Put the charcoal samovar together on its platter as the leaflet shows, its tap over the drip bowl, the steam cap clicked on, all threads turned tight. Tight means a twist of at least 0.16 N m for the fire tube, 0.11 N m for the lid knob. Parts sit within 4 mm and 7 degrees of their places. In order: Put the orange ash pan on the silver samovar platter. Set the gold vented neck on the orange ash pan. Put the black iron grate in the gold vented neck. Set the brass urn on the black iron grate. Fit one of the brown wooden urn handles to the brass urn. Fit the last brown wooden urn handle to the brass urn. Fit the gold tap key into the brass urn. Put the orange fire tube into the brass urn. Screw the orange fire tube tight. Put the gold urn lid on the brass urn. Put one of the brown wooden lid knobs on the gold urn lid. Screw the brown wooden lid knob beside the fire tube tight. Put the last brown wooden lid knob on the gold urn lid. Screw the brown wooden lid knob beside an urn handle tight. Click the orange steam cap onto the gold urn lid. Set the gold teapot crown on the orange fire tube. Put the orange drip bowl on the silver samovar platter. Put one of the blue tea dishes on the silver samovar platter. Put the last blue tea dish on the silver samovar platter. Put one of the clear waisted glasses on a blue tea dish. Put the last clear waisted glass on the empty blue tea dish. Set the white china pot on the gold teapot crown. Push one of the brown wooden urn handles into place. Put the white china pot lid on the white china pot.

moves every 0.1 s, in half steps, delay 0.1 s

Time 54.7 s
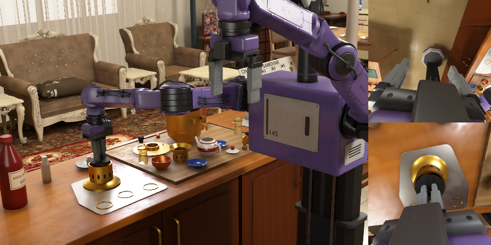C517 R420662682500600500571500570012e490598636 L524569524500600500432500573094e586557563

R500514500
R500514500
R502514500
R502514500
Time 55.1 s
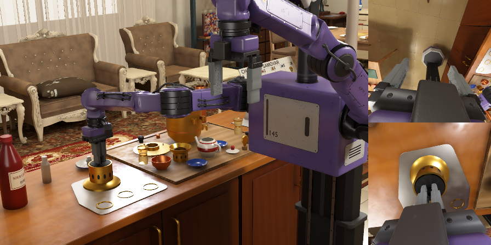C517 R420664682500600500571500570012e489600635 L524569524500600500432500573094e585558563

R500514500
R500514500
R500512500
R500512500
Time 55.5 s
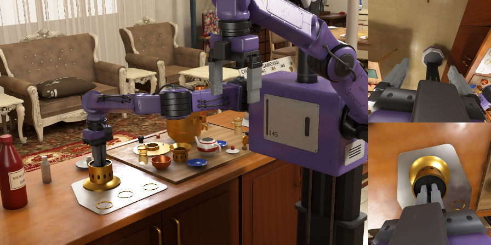C517 R420667682500600500571500570012e489601635 L524569524500600500432500573094e585558563

R502510500
R502510500
R502508500
hold
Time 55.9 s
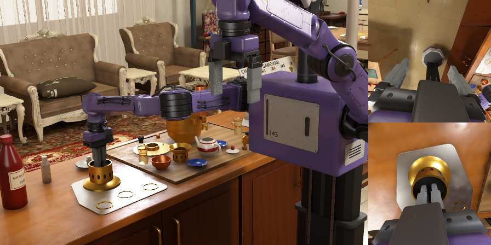C517 R420668682500600500571500571012e489602635 L524569524500600500432500573094e585558563

R500506500
hold
R500500500
hold
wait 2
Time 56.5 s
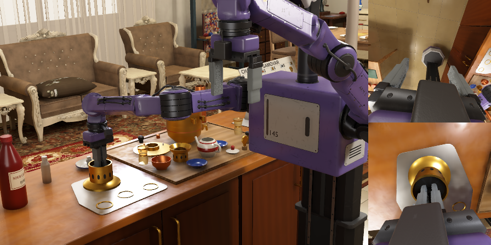C517 R420668682500600500571500571012e489602635 L524569524500600500432500573094e585558563

hold
hold
R500500500500500500510
hold
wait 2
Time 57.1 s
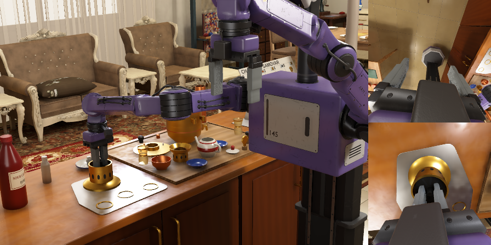C517 R420669682500600500571500570022e489602635 L524569524500600500432500573094e585558563

R500492500
R500474500
R500454502
R502434504
R511428511500500500504e506462502
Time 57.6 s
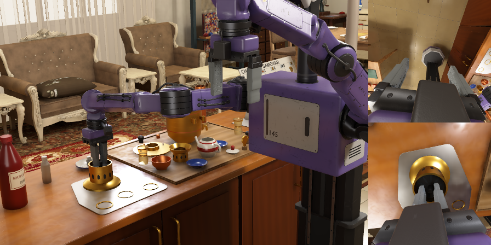C517 R420665682500600500571500570022e489600635 L524569524500600500432500573094e585558563

R522438530e506468502
R540456555e504478502
R558470582e498486506
R574476601e493490511
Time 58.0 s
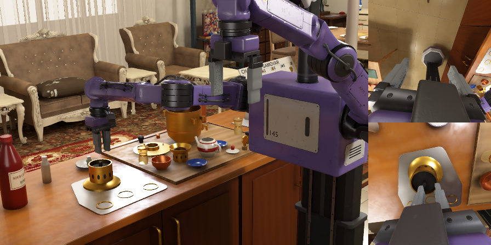C517 R424655687499600500571500570026e490595636 L524569524500600500432500573094e585558563

R583478612e487492517
R587478618e482494523
R589478620e476492532
R589478618e471494540
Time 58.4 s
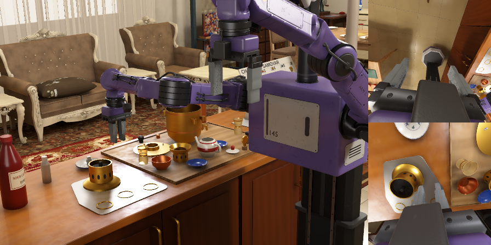C517 R436652704499600500571501570026e489593638 L524569524500600500432500573094e585557563

R587478620e467494547
R587480620500502498500e464494555
R587480620e461496565
R587478620e459496573
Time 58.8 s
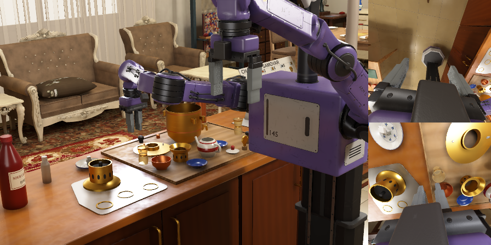C517 R450648723500600499571501570026e484592645 L524569524500600500432500573094e585557563

R589478620e460498581
R589478620e463496589
R589478620e465496597
R587478620e470496605
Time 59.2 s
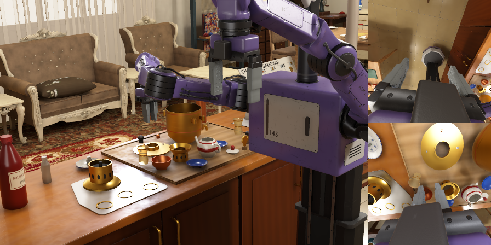C517 R463645741500600499571501570026e478591657 L524569524500600500432500573094e585557563

R587478620e476494608
R587480620e483496618
R589480620e489498621
R589478620e498498625
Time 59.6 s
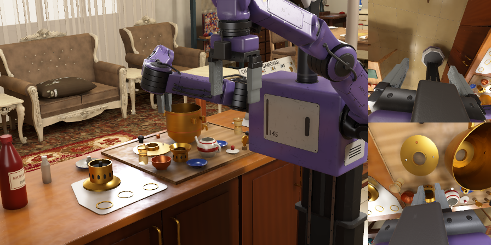C517 R476642760500600499572501570026e473590674 L524569524500600500432500573094e585557563

R589478620e506500626
R587478620e516500627
R587480620502502500500e526500630
R585480616e534504626
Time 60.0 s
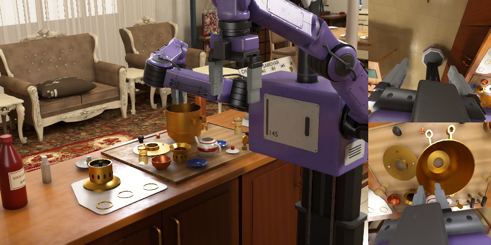C517 R490638778500600499571501570026e474589694 L524569524500600500432500573094e585557563

R581482608e539508617
R569490593
R552510570
R534524548
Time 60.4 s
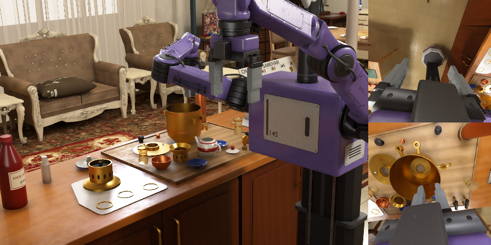C517 R502636795500600499572501569026e479590713 L524569524500600500432500573094e585558563

R516532525
R507526512
R502516502
hold
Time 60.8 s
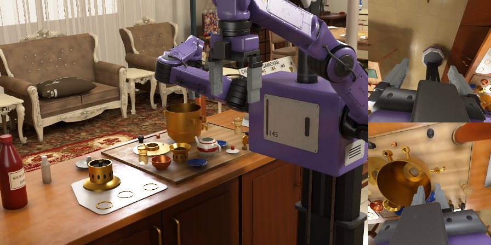C517 R505640799500600499572500569026e482592719 L524569524500600500432500573094e585558563

R500502500
hold
hold
R500518498
R500536496
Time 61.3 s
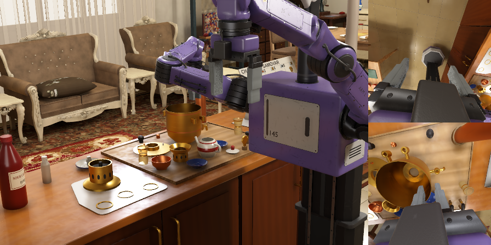C517 R505641799500600500572500569026e482592719 L524569524500600500432500573094e585558563

R502556494500502500500
R502564496
R502566498
R500562500
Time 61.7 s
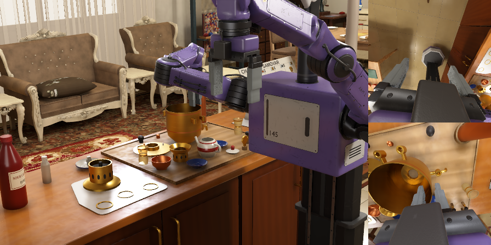C517 R505649799500600500573500569026e481594719 L524569524500600500432500573094e585558563

R500550500
R500536500
R500522500
hold
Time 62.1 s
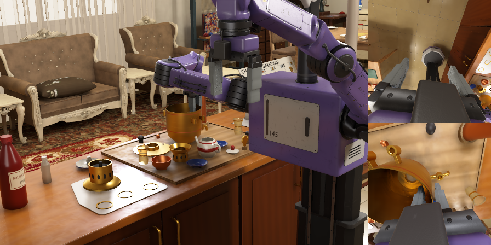C517 R505657799500600500573500569026e481595719 L524569524500600500432500573094e585558563

hold
R500500500500500500474
hold
hold
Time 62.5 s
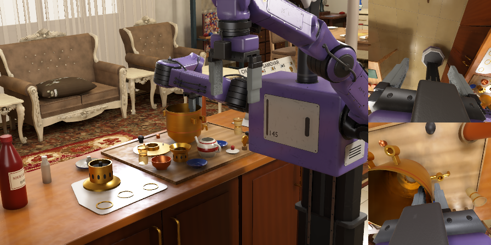C517 R505658799500600500573500569008e481596719 L524569524500600500432500573094e585558563

hold
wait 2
R500480500e498502498
R500458498e498498496
R498426496
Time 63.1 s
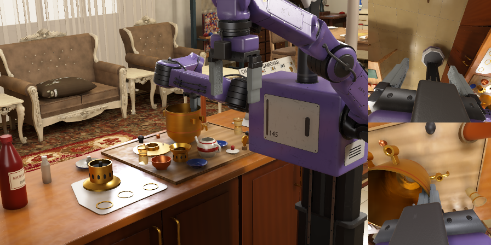C517 R505657799501600500573499569006e481596719 L524569524500600500432500573094e585558563

R495404484498504502500
R483404461498512502500
R469420434500522502500
R451444405498530502500e469470406
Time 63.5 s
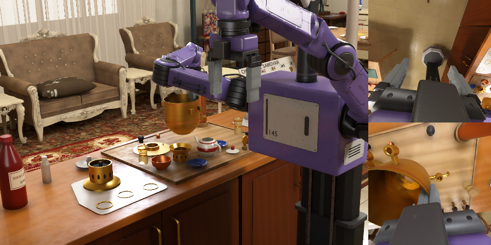C517 R504645797501600500575499566006e480594717 L524569525500600500432500573094e585557563

R437464384498536502500
R428474373496540504500
R428476367496544504500
R429476365496544504500e491474362
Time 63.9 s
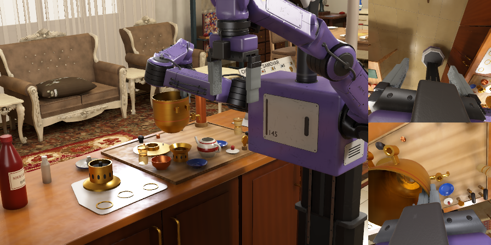C517 R494640780502600501586498551006e475590700 L524569525500600500432500573094e585557563

R429476365498544504500
R429476365498544504500
R427478365498544504500e524476364
R426476367498544504500e532480369
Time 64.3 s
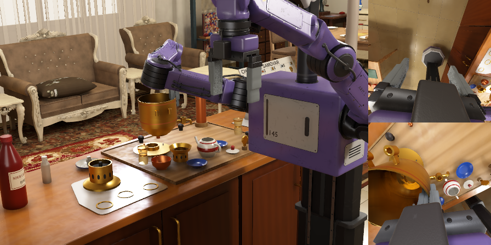C517 R483637760502600501596497528006e474587678 L524569524500600500432500573094e585558563

R426476367498544504500e541482375
R428476367498544504500e551480380
R428476367498544506500e560478387
R428476367498544506500e564478395
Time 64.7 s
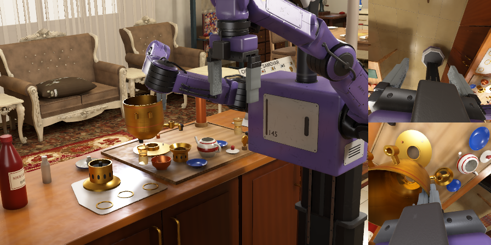C517 R472635740503600501600497504006e479585658 L524569524500600500432500573094e585557563

R428474367498544506500e569480402
R426474367498544506500e570480414
R426476367498544506500e570482422
R426476367500544506500
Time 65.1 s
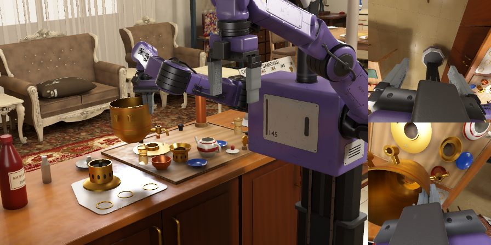C517 R461633720503600500598497480006e489583643 L524569524500600500432500573094e585557563

R426474367500544506500
R426474367500544506500e560484451
R426474367500542506500e553488460
R428474367500542506500e546492468
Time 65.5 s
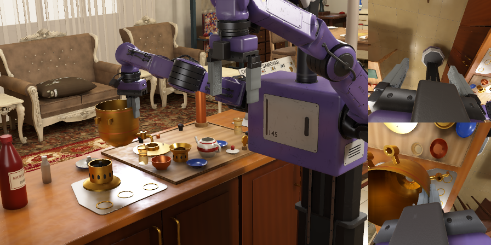C517 R449630700503600500590497457006e498580634 L524569524500600500432500573094e585557563

R428476369502542506500e538492475
R432476377502540506500e531492482
R437482390502536506500
R453498415500528506500
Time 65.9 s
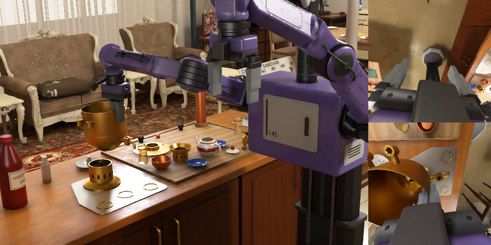C517 R438628680503600500578498438006e504579630 L524569524500600500432500573094e585557563

R467514440500520506500
R483524467
R493522485
R498512496
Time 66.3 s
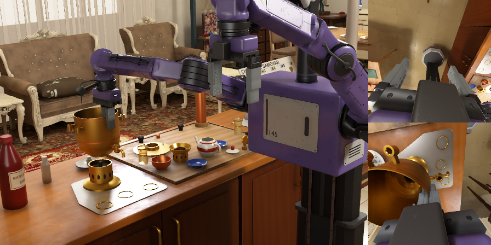C517 R433631670501600498571498430006e505579629 L524569524500600500432500573094e585557563

hold
hold
R504492502504500504500
hold
R502492500506500506500
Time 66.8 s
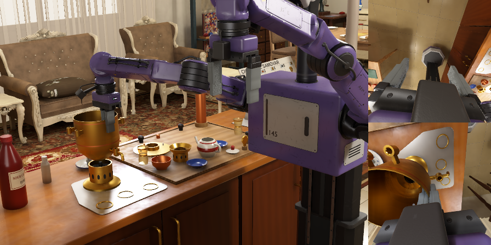C517 R432633670501600498571498429006e505580629 L524569524500600500432500573094e585557563

R502492500
hold
hold
R502500500
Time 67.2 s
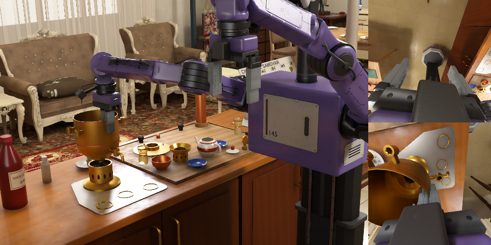C517 R432633670500600500571499429006e506580628 L524570524500600500432500573094e585557563

R500510500e494516496
R500514500e496518494
R502512500e494516496
R502504500e500510496
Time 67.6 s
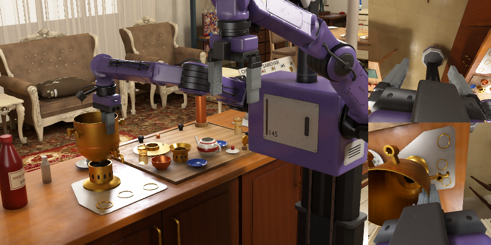C517 R432635670501600500571499429006e505582628 L524569524500600500432500573094e585557563

hold
hold
hold
hold
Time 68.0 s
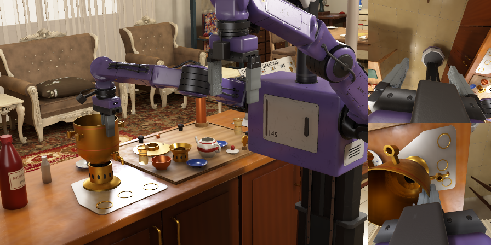C517 R432636670501600500571499429006e505583628 L524569524500600500432500573094e585558563

hold
hold
R504490500
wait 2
R504490500
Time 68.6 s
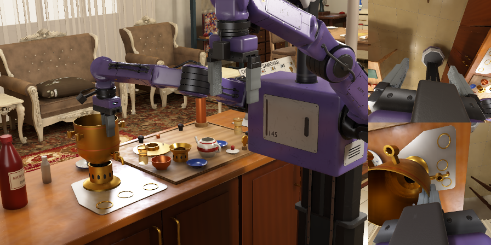C517 R432636670501600500571499429006e505583627 L524570524500600500432500573094e585558563

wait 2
R502494502502498504500
R504498500
R504504500
R504506500
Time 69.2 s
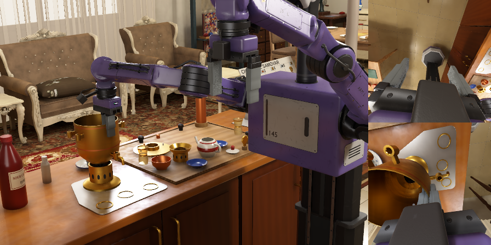C517 R433636670500600499571499430006e505583627 L524569524500600500432500573094e585558563

R504508502
R502508502
R504506502
R504504500
